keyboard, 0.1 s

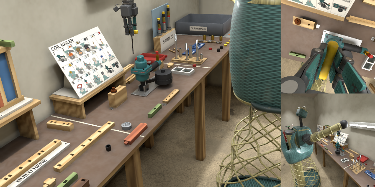R -96 473 1841, 0 100 0, 52 0 86, 17. Base. Camera 845, -4 42 91, 100 9 0

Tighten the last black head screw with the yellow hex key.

> d3 r5 w1 q10 x17
